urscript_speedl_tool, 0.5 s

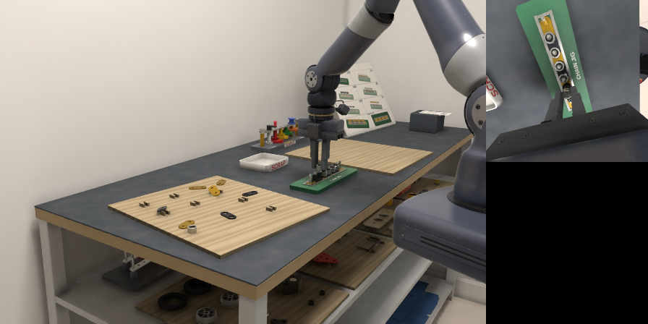R 203 325 1234, 1 100 0, 81 -1 -59, 17. Base. Camera 381, 0 25 97, 100 -1 0

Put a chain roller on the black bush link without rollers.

speedl(in_tool([0.000, 0.001, 0.025, 0.01, 0.00, 0.00]), a=5)
rq_move(255)
set_base([0.000, 0.000, 0.000])
